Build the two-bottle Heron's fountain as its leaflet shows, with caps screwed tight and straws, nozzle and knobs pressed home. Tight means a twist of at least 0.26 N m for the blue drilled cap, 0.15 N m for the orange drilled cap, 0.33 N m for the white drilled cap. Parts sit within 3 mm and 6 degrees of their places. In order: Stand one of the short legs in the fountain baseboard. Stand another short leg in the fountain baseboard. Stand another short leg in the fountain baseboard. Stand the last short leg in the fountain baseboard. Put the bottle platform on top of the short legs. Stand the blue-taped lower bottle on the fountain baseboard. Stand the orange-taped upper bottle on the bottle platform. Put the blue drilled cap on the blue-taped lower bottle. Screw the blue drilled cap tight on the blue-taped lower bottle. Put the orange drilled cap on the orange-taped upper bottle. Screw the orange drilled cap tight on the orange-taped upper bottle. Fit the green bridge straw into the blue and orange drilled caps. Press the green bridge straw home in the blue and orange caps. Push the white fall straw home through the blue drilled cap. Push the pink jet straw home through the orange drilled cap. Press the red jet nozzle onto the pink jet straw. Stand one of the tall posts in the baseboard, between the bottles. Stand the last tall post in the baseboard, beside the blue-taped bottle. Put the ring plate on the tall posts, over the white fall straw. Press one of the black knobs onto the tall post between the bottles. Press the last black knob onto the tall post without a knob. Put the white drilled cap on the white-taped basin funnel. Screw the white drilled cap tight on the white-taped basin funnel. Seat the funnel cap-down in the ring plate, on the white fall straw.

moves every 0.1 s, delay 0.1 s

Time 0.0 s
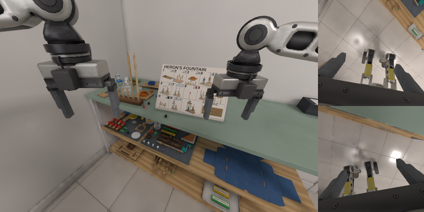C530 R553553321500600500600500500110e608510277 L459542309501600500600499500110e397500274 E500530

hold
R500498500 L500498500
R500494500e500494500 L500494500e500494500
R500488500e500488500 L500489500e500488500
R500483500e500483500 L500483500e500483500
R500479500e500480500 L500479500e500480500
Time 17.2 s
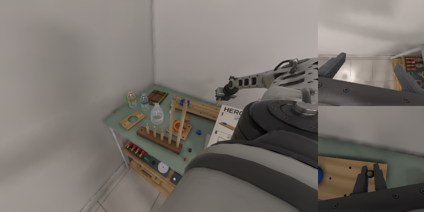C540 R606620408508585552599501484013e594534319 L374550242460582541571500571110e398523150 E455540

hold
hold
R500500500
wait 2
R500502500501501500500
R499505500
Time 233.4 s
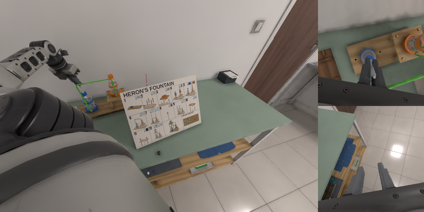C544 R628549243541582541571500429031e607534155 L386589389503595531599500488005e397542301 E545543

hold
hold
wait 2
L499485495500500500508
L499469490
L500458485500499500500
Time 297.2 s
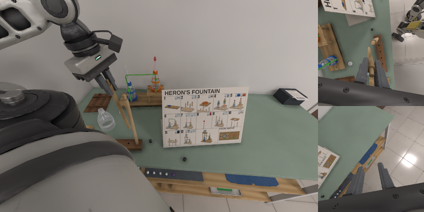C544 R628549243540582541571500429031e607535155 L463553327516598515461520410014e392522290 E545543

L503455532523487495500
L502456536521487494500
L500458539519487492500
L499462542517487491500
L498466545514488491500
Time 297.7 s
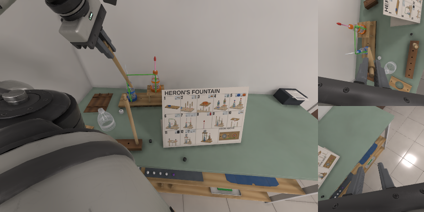C544 R628549243540582541571500429031e607535155 L464529346517582555487557419014e394521296 E545543

L498472548512488490500e508502519
L498479550509488489500e509502519
L497487551505488489500
L498496552502489489500
L499505552499489489500
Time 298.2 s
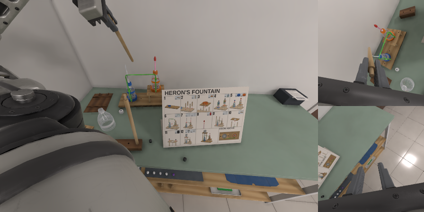C544 R628549243540582541571500429031e607535155 L462517372517568571517569429014e399521306 E545543

L499512551495488490500
L500520548491488490500
L501527544488488490500
L503532541486488491500
L504536537483487493500
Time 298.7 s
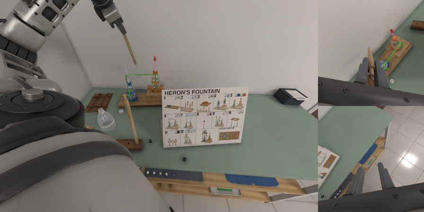C544 R628549243540582541571500429031e607535155 L462527399516576564545552427014e409525321 E545543

L506540533480487494500
L508543529478487494500
L508541524477487496500
L508536516478488498500
L508531510480490499500
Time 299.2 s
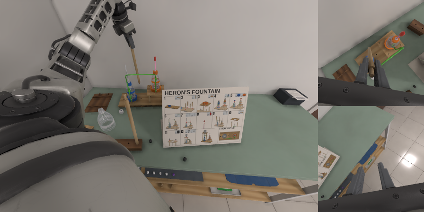C544 R628549243541582541571500429031e607535155 L465548415514594532567515428014e434535338 E545543

L505525504485493500500
L502517501490496500500
L500509500
hold
hold
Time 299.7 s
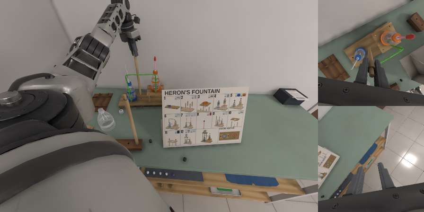C544 R628549243540582541571500429031e607535155 L467559417512598514574500433014e449531343 E545543

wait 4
L499500500
hold
hold
L500501500499500500500
L501508500
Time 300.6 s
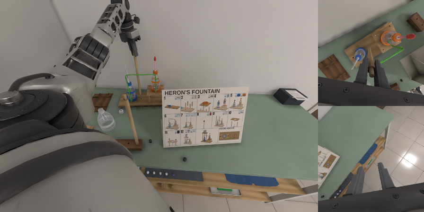C544 R628549243540582541571500429031e607535155 L467558417512598514574500433014e449532343 E545543

L502514500499500501500
L500516500
L501514500
L500511500
L500508500
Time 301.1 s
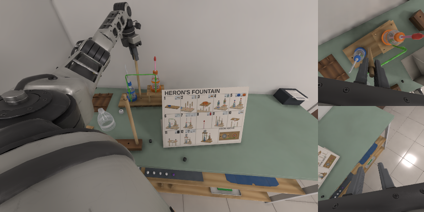C544 R628549243540582541571500429031e607535155 L467565417511599513574500433014e448535343 E545543

L500505500
L500504500
L500505500
L500506500
hold
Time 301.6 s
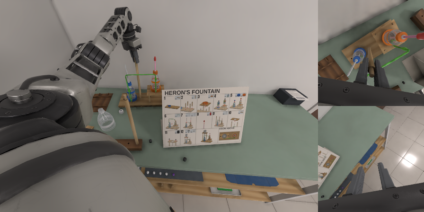C544 R628549243540582541571500429031e607535155 L467568417511599513574500433014e447537343 E545543

hold
hold
L500504500
L500508500
L500507500
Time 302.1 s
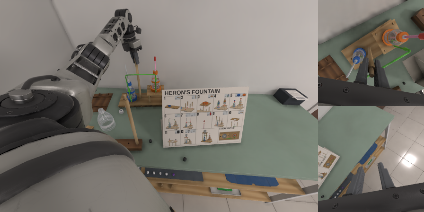C544 R628549243540582541571500429031e607535155 L467570417511599513574500433014e447537342 E545543

hold
hold
hold
L500501500499500500517
hold
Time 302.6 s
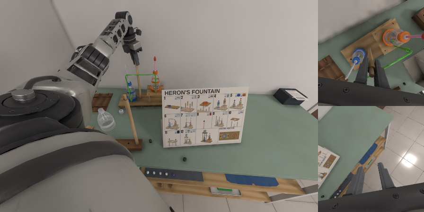C544 R628549243540582541571500429031e607535155 L467571417511599513574500433019e446538342 E545543

hold
hold
hold
hold
hold
